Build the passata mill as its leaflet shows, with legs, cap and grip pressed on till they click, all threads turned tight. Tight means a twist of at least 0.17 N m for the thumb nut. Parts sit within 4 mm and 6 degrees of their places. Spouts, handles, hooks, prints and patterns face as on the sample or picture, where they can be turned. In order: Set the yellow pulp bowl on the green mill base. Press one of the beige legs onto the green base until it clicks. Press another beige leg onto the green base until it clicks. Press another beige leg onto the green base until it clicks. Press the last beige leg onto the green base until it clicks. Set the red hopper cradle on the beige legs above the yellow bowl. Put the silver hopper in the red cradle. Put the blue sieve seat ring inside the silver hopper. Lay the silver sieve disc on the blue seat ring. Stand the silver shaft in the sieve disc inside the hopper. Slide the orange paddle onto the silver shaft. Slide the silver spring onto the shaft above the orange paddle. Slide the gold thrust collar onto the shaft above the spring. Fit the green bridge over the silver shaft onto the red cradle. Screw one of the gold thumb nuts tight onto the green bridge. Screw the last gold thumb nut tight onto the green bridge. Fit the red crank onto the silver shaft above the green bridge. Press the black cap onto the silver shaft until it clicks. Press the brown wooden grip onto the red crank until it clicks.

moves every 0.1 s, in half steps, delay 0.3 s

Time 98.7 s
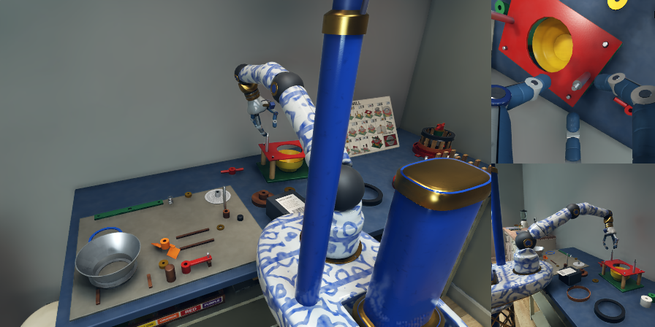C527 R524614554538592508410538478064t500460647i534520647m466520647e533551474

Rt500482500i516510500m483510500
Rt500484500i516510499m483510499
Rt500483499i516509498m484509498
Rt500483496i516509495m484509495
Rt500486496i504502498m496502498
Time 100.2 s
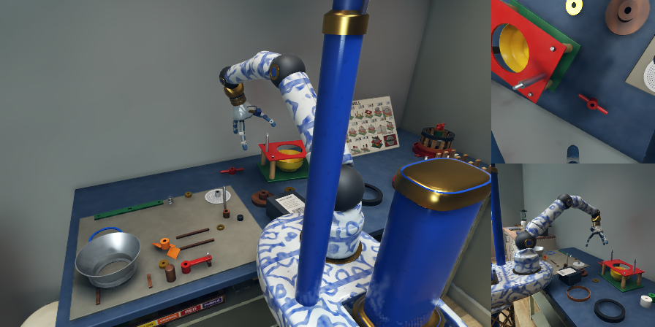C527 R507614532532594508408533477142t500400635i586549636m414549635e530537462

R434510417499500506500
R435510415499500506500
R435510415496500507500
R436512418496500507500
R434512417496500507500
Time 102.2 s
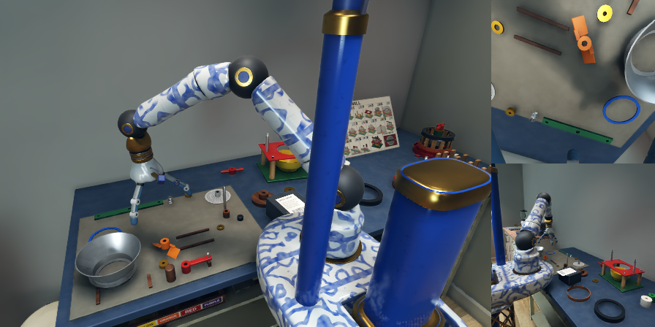C527 R433629437509600502403509478142t500398632i589551633m412551634e503534430

R438520419499500506500
R443522426499500506500
R456520442499500506500
R472516463497500505500
R487510482498500504500
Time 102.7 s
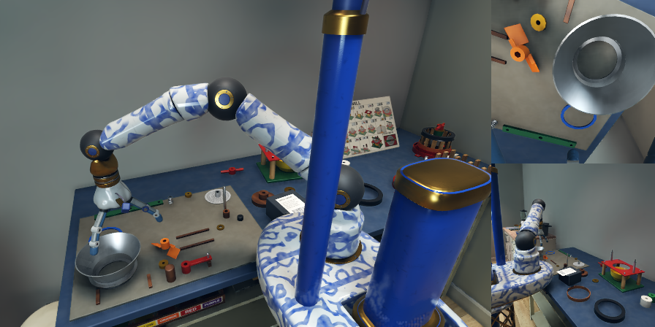C527 R415635415503600501402503478142t500398632i589551633m412551634e491544421

R496504495
hold
hold
hold
hold
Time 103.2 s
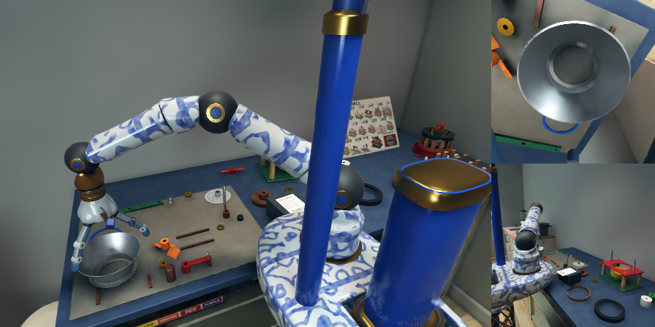C527 R409638407500600500402500478142t500398632i589551633m412551634e486550416

R497516501
R496534500502500501500
R497546501
R500548500
R500536500
R500522500
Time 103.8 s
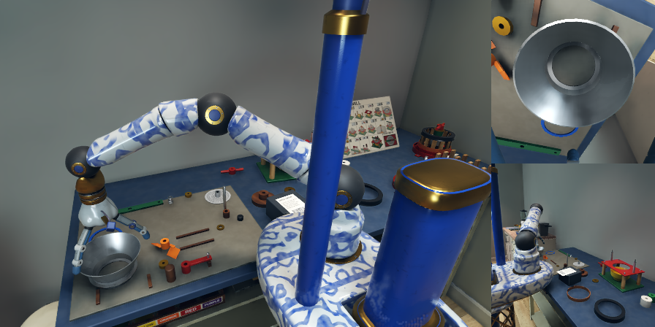C527 R409642408500600500402500478142t500398632i589551633m412551634e485552416

R500512500
hold
hold
hold
hold
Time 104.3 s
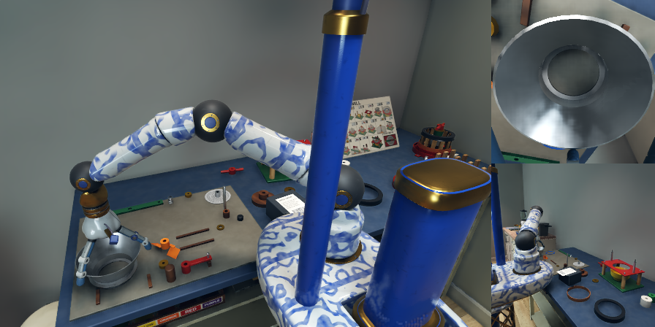C527 R409650408500600501402500478142t500398632i589551633m412551634e483556416

Rt500503502i497498502m503499502
Rt500508506i492496506m508496506
Rt500511509i489494509m511494509
Rt500510508i489494509m510494508
Rt500510507i490494508m510494508
Rt500502501i498499501m502499501
Rt500511504i483490507m517490507
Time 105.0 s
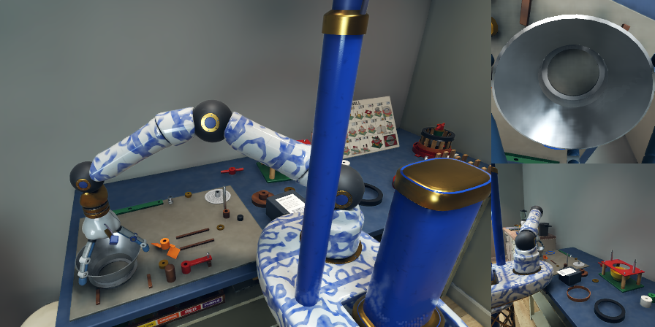C527 R409650408500600501402500478142t500406639i581547639m419547640e483556416

Rt500524507i465479510m535480510
Rt500535509i451472509m549472509
Rt500535509
R500498500
R500482500i454472508
R504464502
R516456508500498500500
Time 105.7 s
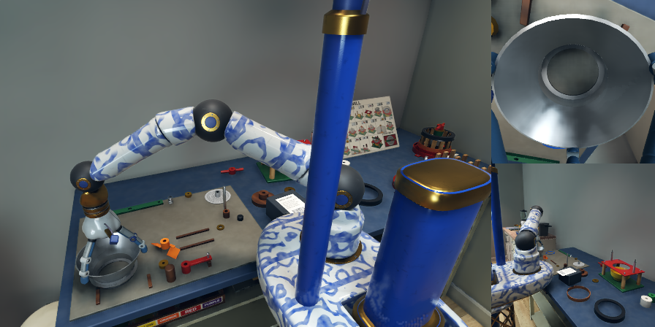C527 R409650408500600501402500478142t500410641i577545641m423544642e483555416

R529454517
R553454533500496500500
R575456547500494500500
R585458554501492498500
R585460557501492498500
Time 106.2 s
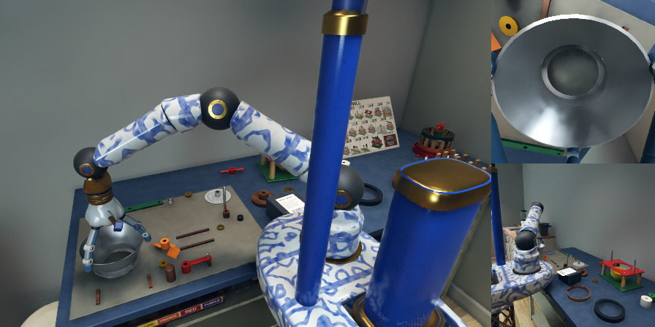C527 R413641410499600501403500477142t500410641i577545641m423544642e487549418

R585464559499492497500
R584466561499492497500
R583466562501494498500
R584468563501494498500
R584470565499492497500i455471508m547474508
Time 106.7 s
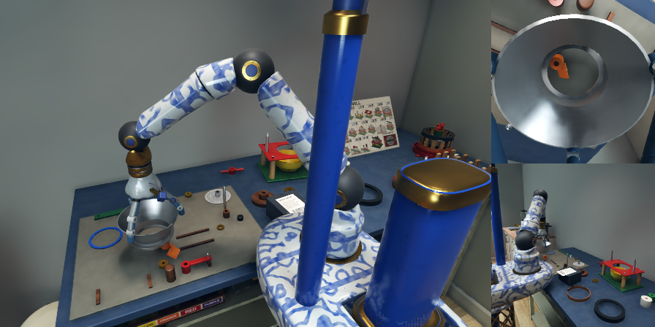C527 R436630426499600501405499470142t500410641i577545641m423544642e506530425

R581470566499492497500
R578470567501494498500
R578470567501494498500
R579472569501492498500
R577474573500492500500
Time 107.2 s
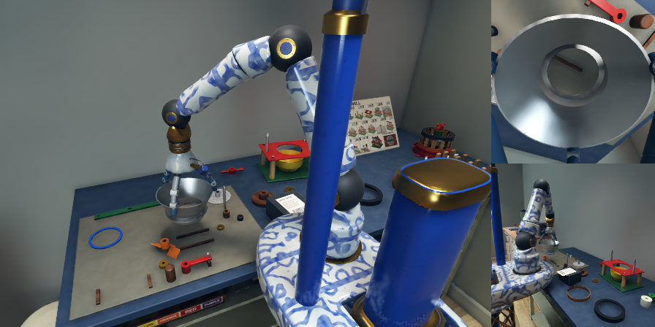C527 R459622444499600500407499463142t500409641i578545641m423544642e526518427

R575474572500494500500
R576476575501494498500
R575476574501494498500
R573478577501492498500m545474508
R571478577501492498500
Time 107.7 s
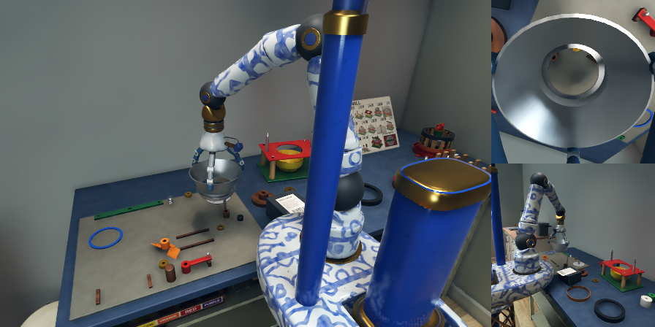C527 R481615463499600500410499457142t500409641i578545641m423545642e540513425

R570480578501494498500
R569482580501494498500
R570482583501494498500
R568484582501494498500
R566484583501492498500
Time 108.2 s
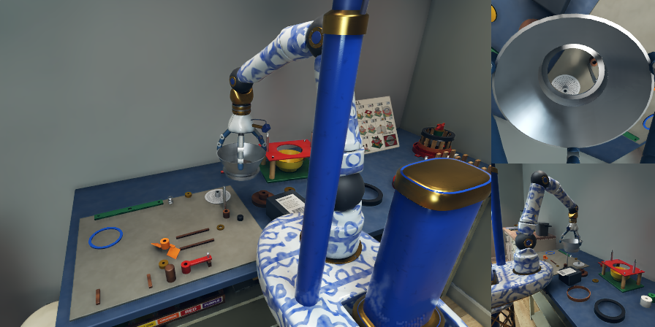C527 R501610485499600500413499451142t500409641i578545641m423544642e547512426

R565486585500492500500
R565490585502494501500
R564492586503494499500
R561492587501494498500
R560496589501494498500
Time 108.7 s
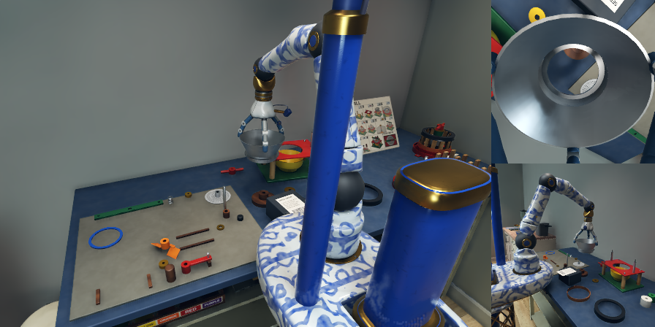C527 R519606508499600499417499444142t500409641i578545641m423544642e549515436

R559500591503494499500
R557504590502494501500
R554510588502492501500
R553518590503492499500
R549526588503494499500t500535509i454471509m544474508
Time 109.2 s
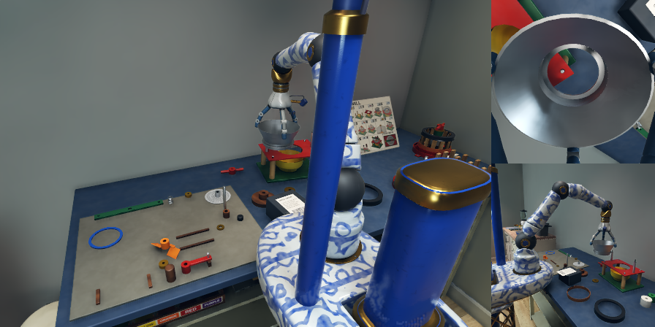C527 R536605533500600499421499439142t500409641i578545641m423544642e553524453

R541538577502494501500
R534548565503494499500
R521544542
R509532522503498499500
R502516510
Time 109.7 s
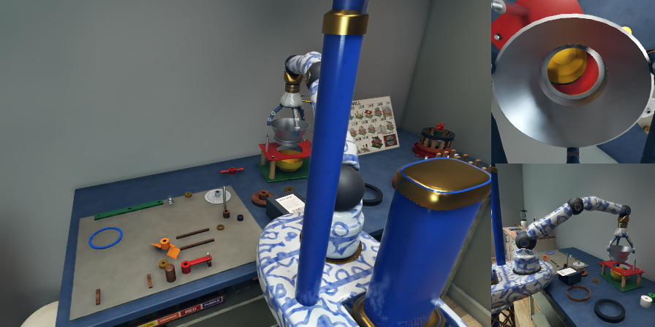C527 R550613556499600499425499433142t500409641i578545641m423544642e557544474

hold
hold
hold
hold
hold
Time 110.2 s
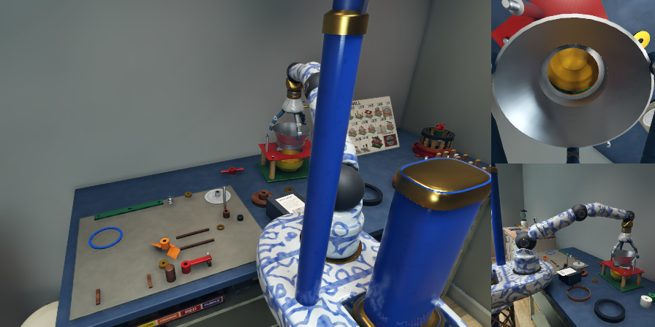C527 R552619561500600500426500432142t500409641i578545641m423544642e558553480

R499496497i455470508m543474508
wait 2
R500498500
hold
R500500500
R498510499
R496518498
